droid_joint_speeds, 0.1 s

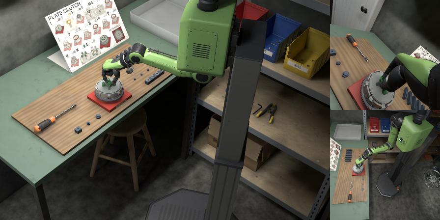R joints -7 6 110 -58 7, 470 -193 988, 14 -2 -99, 99 -7 14, 5, tips 15 32 124, 16 60 126, 7 44 68, -10 41 60. Torso joints 930. Base. Camera -80 1304 2317, 14 -71 -69, -97 -22 4

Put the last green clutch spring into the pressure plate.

[-0.09, 0.00, -0.05, 0.28, 0.00, 1.00, 0.000, 0.000, 0.000, 0.000, 0.000, 0.000, 0.000, 0.000, 0.000, 0.000, 0.000, 0.000, 0.000, 0.000, 0.000, 0.00]
